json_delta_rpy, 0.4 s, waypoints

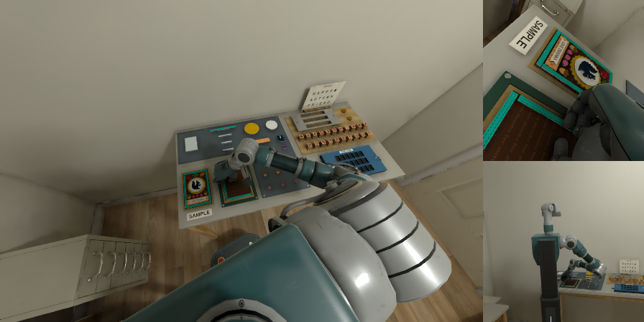R 380 -102 3, -2 -8 -100, 32 94 -9, 6, tips 17 31 106, 18 61 106, 6 43 74, -10 40 66, -21 39 59. Base. Head -28 60. Camera 110 -34 667, 44 -23 -87, -46 -89 0

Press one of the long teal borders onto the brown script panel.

{"arm": {"position": {"x": 2.8, "y": -3.7, "z": 9.4}, "rotation": {"roll": -0.2, "pitch": 0.5, "yaw": 0.1}, "thumb": {"thumb_x": 0.1, "thumb_y": 0.4, "thumb_z": -0.5}, "index": {"index_x": -0.9, "index_y": 2.0, "index_z": 3.0}, "middle": {"middle_x": -0.3, "middle_y": 0.3, "middle_z": 0.1}, "ring": {"ring_x": 0.0, "ring_y": -0.1, "ring_z": 0.0}, "little": {"little_x": 0.8, "little_y": 0.2, "little_z": 0.8}}, "base": {"forward": 0.1, "left": -0.1, "turn_left": 0.0}}
